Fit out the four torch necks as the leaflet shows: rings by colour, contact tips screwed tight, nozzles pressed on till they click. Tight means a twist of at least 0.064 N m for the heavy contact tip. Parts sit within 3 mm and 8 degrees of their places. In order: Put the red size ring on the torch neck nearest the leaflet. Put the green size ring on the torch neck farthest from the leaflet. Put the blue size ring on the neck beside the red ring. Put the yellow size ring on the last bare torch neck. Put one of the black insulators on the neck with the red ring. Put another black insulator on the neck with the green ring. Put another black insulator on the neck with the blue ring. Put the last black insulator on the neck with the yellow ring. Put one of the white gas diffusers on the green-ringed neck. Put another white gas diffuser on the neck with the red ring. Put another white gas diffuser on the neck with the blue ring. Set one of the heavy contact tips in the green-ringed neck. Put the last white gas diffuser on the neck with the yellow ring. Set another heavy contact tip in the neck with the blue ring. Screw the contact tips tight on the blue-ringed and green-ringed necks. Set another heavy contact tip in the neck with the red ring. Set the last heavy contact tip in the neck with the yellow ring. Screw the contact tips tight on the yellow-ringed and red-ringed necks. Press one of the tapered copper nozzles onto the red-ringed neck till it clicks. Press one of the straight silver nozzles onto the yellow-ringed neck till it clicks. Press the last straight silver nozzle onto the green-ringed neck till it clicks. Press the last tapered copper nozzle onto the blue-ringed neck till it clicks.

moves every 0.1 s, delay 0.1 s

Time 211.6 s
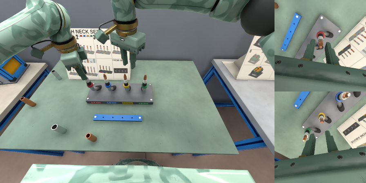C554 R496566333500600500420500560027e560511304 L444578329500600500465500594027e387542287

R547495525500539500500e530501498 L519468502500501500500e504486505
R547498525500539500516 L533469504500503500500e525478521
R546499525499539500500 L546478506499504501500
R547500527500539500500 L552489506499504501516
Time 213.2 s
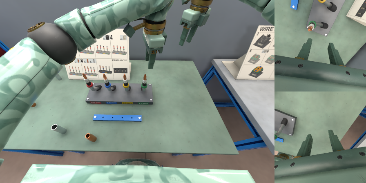C554 R559563370500600500582500557043e584516302 L516568338499600500484500599043e451532309

hold
hold
B500501501
B501507509
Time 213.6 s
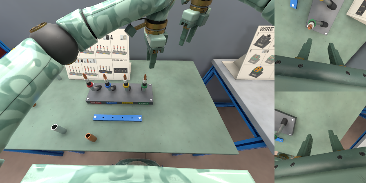C554 R559563370500600500582500558043e584516302 L516568338500600500485500599043e452532309

B503518525
B504530541
B504540555
L497499499 B505547563
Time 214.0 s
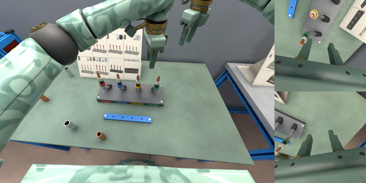C554 R559563369500600500582500558043e588516300 L516568338500600500485500599043e456532309

B505550566
B505548565
B505543558
B504534545
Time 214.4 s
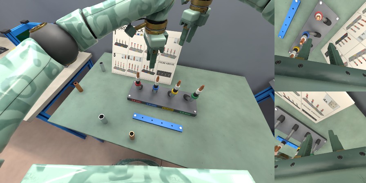C554 R559563369500600500582500558043e589516299 L516568338500600500485500599043e457532309

B503522529
B502510514
B503507510
B506511517
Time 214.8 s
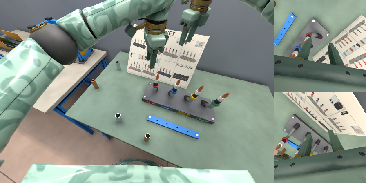C554 R559563369500600500582500558043e585516302 L516568338500600500485500599043e453532309

B510518528
B513526538
B515531546
B517534551
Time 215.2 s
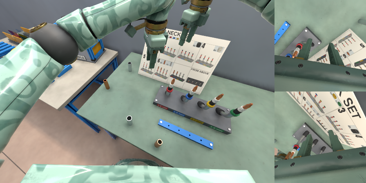C554 R559563369500600500582500558043e588516299 L516568338500600500485500599043e456532309

B518536554
B518536553
B517533550
B515529544
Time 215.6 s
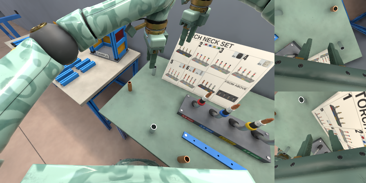C554 R559563369500600500582500558043e585516302 L516568338500600500485500599043e452532309

B512524535
B509517525
B505509514
hold
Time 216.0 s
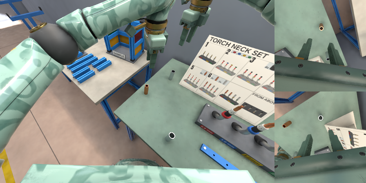C554 R559563369500600500582500558043e586516301 L516568338500600500485500599043e454532309

hold
hold
hold
hold
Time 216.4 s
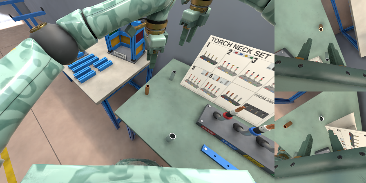C554 R559563370500600500582500558043e584516302 L516568338500600500485500599043e452532309

hold
R500501499 L500502499
R500511499 L500513499
R500523500 L500527500
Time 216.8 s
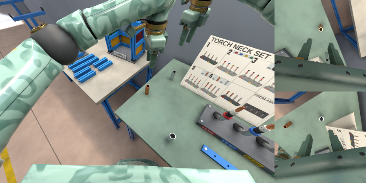C554 R559564370500600500582500558043e584516302 L516569338500600500485500599043e452532309

R502535501 L502540501
R502543500 L503547501
R503546500 L504550500
R504546500 L504549500
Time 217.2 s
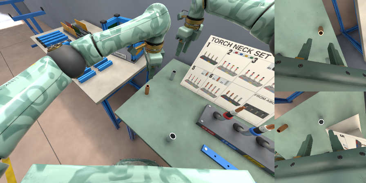C554 R560580370500600500582500558043e587524303 L517587339500600500485500599043e452544308

R503545500 L502540500
R502543499 L501529500
R501535499 L500515499
R501526499 L500505499
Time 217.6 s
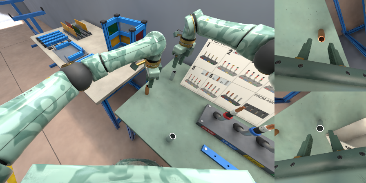C554 R561599369500600500582500558043e589535303 L518603339500600500484500599043e454556306

R500513500
R500504500
hold
hold
hold
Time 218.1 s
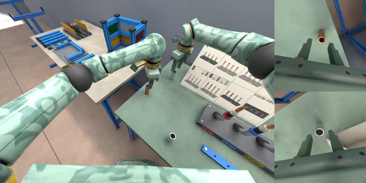C554 R561605370500600500582500558043e588539303 L518603339500600500484500599043e454557306

hold
R499499499
R498498499
R499498500
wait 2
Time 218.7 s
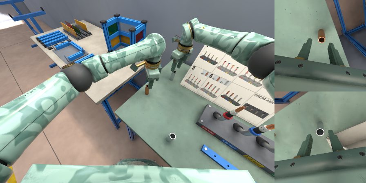C554 R561604370500600500582500558043e588539303 L518603339500600500484500599043e454557306

hold
R499512498 L498512500
R499525498 L496524501
R500531499 L497530502
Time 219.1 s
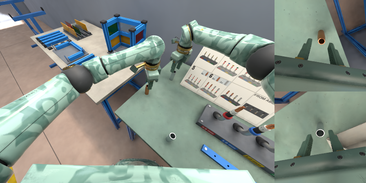C554 R561608370500600500582500558043e588540304 L517607339500600500485500599043e454558306

R500529500 L499529501
R500525499 L500525499
R500519499 L500519499
R500511500 L500511499
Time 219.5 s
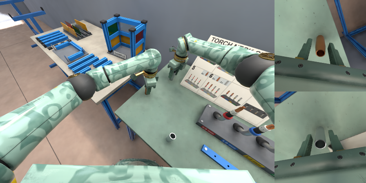C554 R561620369500600500582500558043e586547304 L517619340500600500484500599043e454565303

R499505500 L500505499
hold
hold
R501499499500500500494 L500499500500501500494
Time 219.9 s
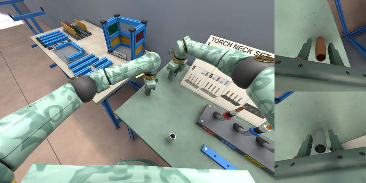C554 R560622369500600500581500558043e585549304 L517621339500600500484500599043e454567302

hold
hold
L500500499
R500499500500500500463 L500500499500500500463
hold
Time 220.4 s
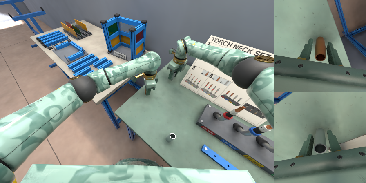C554 R561622369500600500581500558037e585549304 L517621340500600500485500599037e455567302

hold
R499500499
hold
L500498499
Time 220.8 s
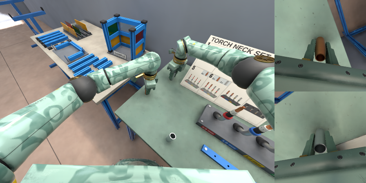C554 R561622369500600500582500558025e585549304 L517621340500600500485500599025e455567302

R500499499 L500496499
R500498499 L499493500
R500496500 L499490500
R500493500 L498485499500499500500
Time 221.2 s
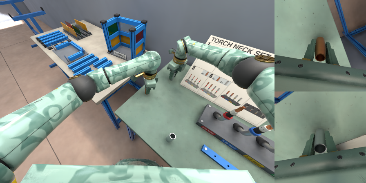C554 R561622369500600500581500558025e585549303 L517619339500600500485500599025e454566302

R499490499 L496478499
R498483497 L490468499500497500500
R495475495500499500500 L484459499500496501500
R490465491500497500500 L480454498500495501500
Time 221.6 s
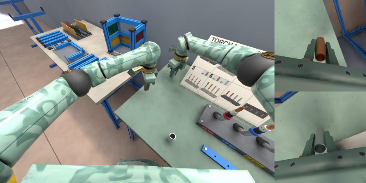C554 R560618369500600500581500558025e586546303 L515610339500600500483500599025e451562305

R484457486500496500500 L479452498499495500500
R480453482500496500500 L479452498499495500500
R479453481499495500500 L478453498499495500500
R479454481499495500500 L478453498499495500500
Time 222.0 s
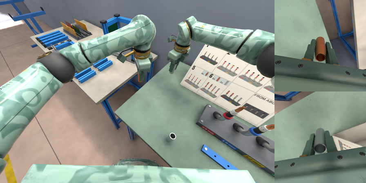C554 R553599363500600501578499563025e592536302 L505588339500600501475499597025e441550308

R479454481499495500500 L478452498499494501500
R478454481500495500500 L478452498500494501500
R477454480500495500500 L480454498500495500500
R477454480499495500500 L483462499499496500500
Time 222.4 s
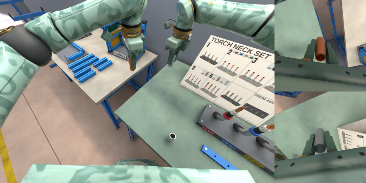C554 R544579355500600501573499568025e592525301 L496568338500600501468499595025e433534309

R479455482499495500500 L488471499499497500500
R483463485500495500500 L494484499
R487472489
R493484494 L500499500
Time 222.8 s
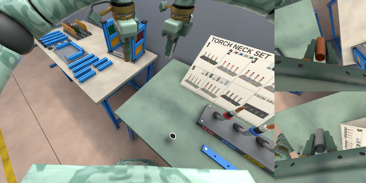C554 R536562349500600501568499573025e590515300 L491559338500600500465500594025e429524308

L500499500
hold
hold
R500499499500499500500
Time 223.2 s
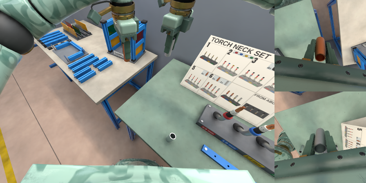C554 R535560348500600500568500573025e589512299 L491559338500600500465500594025e429524307

hold
hold
L499499499
hold
hold
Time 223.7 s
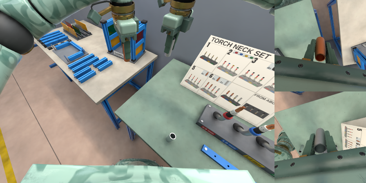C554 R535560348500600500568500574025e589512299 L491558338500600500465500594025e429524307

hold
B500500498
B500501491
B499501481
B498501471
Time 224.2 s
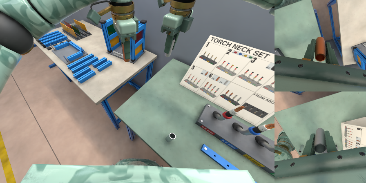C554 R535560348500600500568500574025e589512299 L491558338500600500465500594025e429524307

B498501461
B497501451
B497501443
B497501437
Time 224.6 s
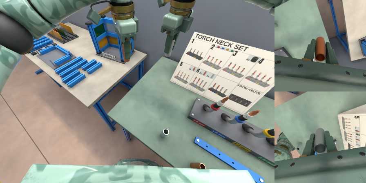C554 R535560348500600500568500574025e589512299 L491558338500600500465500594025e429524307

B496502431
B495502425
B496502421
B496502420
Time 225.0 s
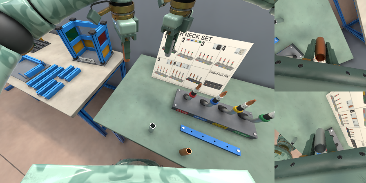C554 R535560348500600500568500574025e589512299 L491559338500600500465500594025e429524307

B495502419
B495502419
B496502421
B496502425
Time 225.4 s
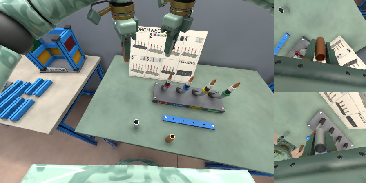C554 R535560348500600500568500574025e589512299 L491558338500600500465500594025e429524307

B496502429
B496502435
B497502442
B498501450
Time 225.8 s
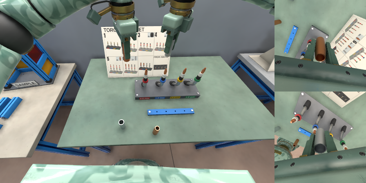C554 R535560348500600500568500574025e588512299 L491558338500600500465500594025e429524307

B498501459
B498501469
B499500479
B499500489
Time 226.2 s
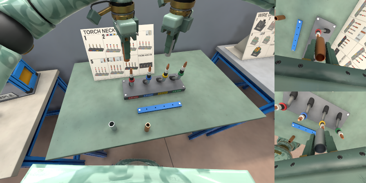C554 R535560348500600500568500574025e588512299 L491558338500600500465500594025e428524307

hold
hold
hold
hold
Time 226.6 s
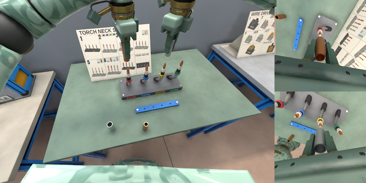C554 R535560348500600500568500574025e589512299 L491558338500600500465500594025e429524308

hold
hold
hold
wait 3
R500511499 L501511499
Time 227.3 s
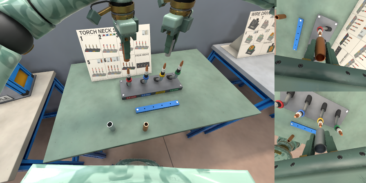C554 R535560348500600500568500574025e589512299 L491558338500600500465500594025e429524307

R501524500 L502523499
R501529501 L501529500
R500527500 L500527500
R500525499 L500525499
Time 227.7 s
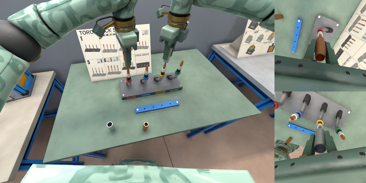C554 R535570348500600500568500574025e590517300 L492568338500600500465500594025e428530308

R500524499 L500524499
R500522499 L500523499
R500521499 L500521499
R500518499 L500518499
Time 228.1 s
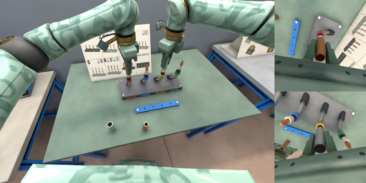C554 R535579348500600500568500574025e591523301 L492578338500600500465500594025e428539308

R500516499 L500517499
R500516500 L500516499
R500516500 L500516500
R500517500 L500517500
